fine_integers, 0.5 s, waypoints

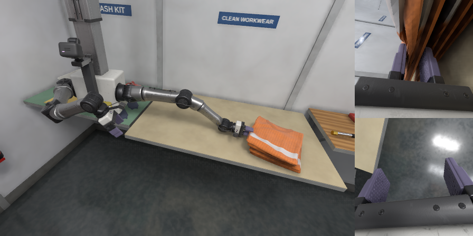R 433 309 1021, -16 50 -85, 95 32 0, 94. L 147 1058 868, 24 97 0, 0 0 -100, 25. Base. Camera 1073 648 1555, -82 -7 -57, -12 99 5
43341,30863,102104,-15513,-21582,-4469,9353,14732,105831,86796,-15654,1956,-1891,2480,0,0,0

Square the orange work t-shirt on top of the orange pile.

43339,30894,102110,-15511,-21581,-4471,9353,14999,106521,86906,-15574,1933,-1943,0,-9,21,-2
